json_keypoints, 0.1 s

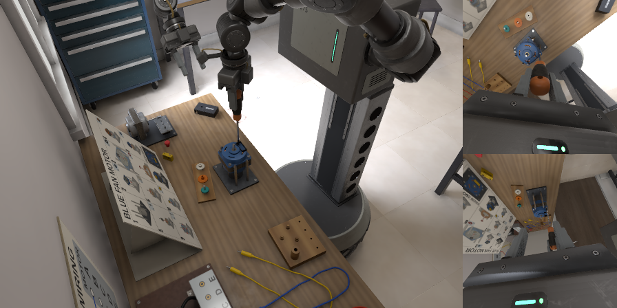R 449 -190 278, 0 69 -73, -100 0 0, 51. L 423 17 273, 0 0 -100, -84 -55 0, 32. Base. Camera 819 681 895, -33 -59 -74, -85 53 -5
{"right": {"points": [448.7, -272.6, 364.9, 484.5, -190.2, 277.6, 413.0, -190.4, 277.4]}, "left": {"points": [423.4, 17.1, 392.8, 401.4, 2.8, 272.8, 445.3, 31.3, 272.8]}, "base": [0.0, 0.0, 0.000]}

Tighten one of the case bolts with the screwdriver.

{"right": {"points": [448.3, -272.7, 364.8, 484.1, -190.4, 277.6, 412.6, -190.6, 277.4]}, "left": {"points": [422.7, 16.5, 392.7, 417.6, 7.6, 272.7, 427.6, 25.2, 272.7]}}
